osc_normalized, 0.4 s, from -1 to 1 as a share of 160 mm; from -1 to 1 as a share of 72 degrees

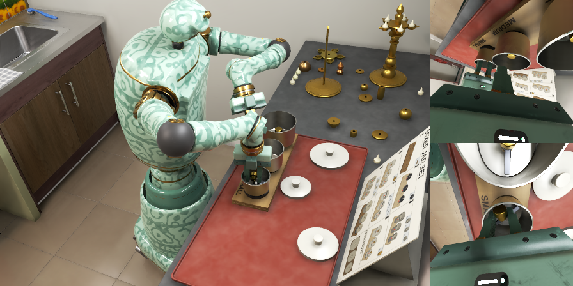R 406 -258 72, -1 0 -100, 100 6 -1, 26. L 387 -122 151, 35 -60 -72, 86 50 0, 0. Base. Camera 627 -1250 1061, -25 73 -63, 96 25 -9

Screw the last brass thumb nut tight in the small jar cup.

[0.007, -0.012, 0.001, 0.002, -0.001, -0.017, 0.97, 0.000, 0.000, 0.000, 0.000, 0.000, 0.000, 1.00, 0.000, -0.001, -0.001]
